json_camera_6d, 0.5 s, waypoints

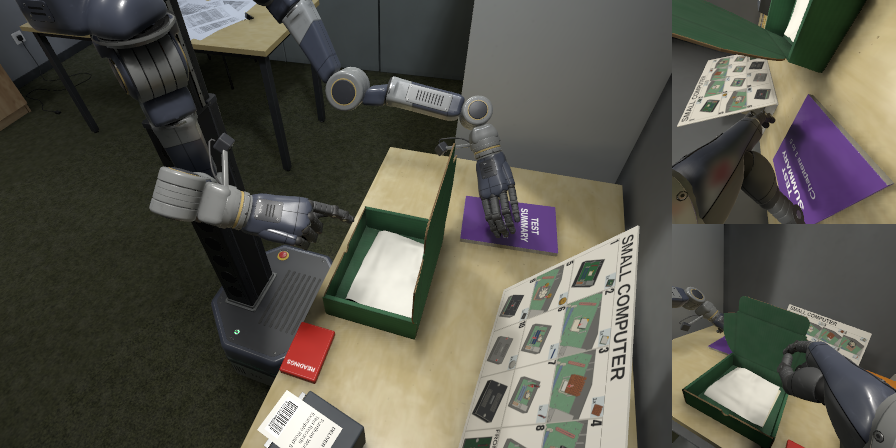R -35 7 748, 44 33 83, 89 -4 -46, 0, tips 33 78 94, 28 109 121, 6 40 64, -10 38 59, -22 37 54. L 391 -28 999, 58 67 46, 29 -70 65, 96, tips 16 37 106, 21 -130 107, 4 -130 108, -12 -131 104, -31 -125 83. Base. Camera 786, -9 -68 -73
{"right": {"position": [-0.035, 0.007, 0.748], "rotation": [0.122, -0.943, 0.311, 0.887, -0.037, -0.460], "gripper": 0.000, "thumb": [0.033, 0.078, 0.094], "index": [0.028, 0.109, 0.121], "middle": [0.006, 0.040, 0.064], "ring": [-0.010, 0.038, 0.059], "little": [-0.022, 0.037, 0.054]}, "left": {"position": [0.391, -0.028, 0.999], "rotation": [-0.758, 0.248, 0.603, 0.292, -0.698, 0.654], "gripper": 0.096, "thumb": [0.016, 0.037, 0.106], "index": [0.021, -0.130, 0.107], "middle": [0.004, -0.130, 0.108], "ring": [-0.012, -0.131, 0.104], "little": [-0.031, -0.125, 0.083]}, "base": [0.000, 0.000, 0.000]}

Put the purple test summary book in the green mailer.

{"right": {"position": [-0.035, 0.007, 0.748], "rotation": [0.122, -0.942, 0.312, 0.887, -0.037, -0.460], "gripper": 0.000, "thumb": [0.033, 0.078, 0.094], "index": [0.028, 0.110, 0.121], "middle": [0.006, 0.040, 0.064], "ring": [-0.010, 0.037, 0.060], "little": [-0.021, 0.037, 0.054]}, "left": {"position": [0.396, -0.001, 1.027], "rotation": [-0.758, 0.249, 0.603, 0.292, -0.698, 0.654], "gripper": 0.096, "thumb": [0.015, 0.037, 0.106], "index": [0.021, -0.130, 0.107], "middle": [0.004, -0.131, 0.108], "ring": [-0.012, -0.131, 0.105], "little": [-0.030, -0.125, 0.083]}, "base": [0.000, 0.000, 0.000]}
